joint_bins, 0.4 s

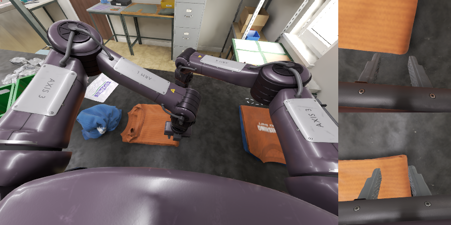R joints 90 8 -102 65 -71 2 -31, 580 -1 106, 12 8 -99, 0 -100 -8, 45. L joints 103 5 -112 113 -71 3 16, 338 -1 105, 3 8 -100, 0 -100 -8, 45. Torso joints 783. Base. Head 6 56. Camera 128 7 641, 55 6 -83, 10 -99 0

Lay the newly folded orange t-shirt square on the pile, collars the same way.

117 138 128 123 134 144 113 103 125 100 113 104 135 139 129 105 127 128 128 128 128 128
